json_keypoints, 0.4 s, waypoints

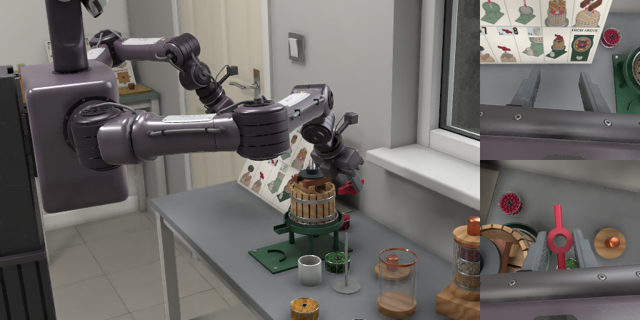R 656 -107 198, 52 23 -83, 40 -92 0, 31. L 514 241 265, 62 1 -79, 3 -100 0, 50. Base. Camera -62 -1411 769, 30 90 -32, 94 -34 -5
{"right": {"points": [593.9, -134.0, 296.7, 645.7, -83.4, 197.6, 666.2, -130.5, 197.6]}, "left": {"points": [440.1, 239.4, 359.8, 514.8, 206.1, 265.4, 513.1, 275.6, 265.1]}, "base": [0.0, 0.0, 0.000]}

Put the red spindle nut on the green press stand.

{"right": {"points": [556.6, -82.2, 364.1, 608.6, -34.8, 264.9, 625.8, -70.4, 264.8]}, "left": {"points": [439.8, 239.5, 360.0, 514.5, 206.2, 265.5, 512.8, 275.7, 265.2]}, "base": [0.0, -0.1, 0.000]}
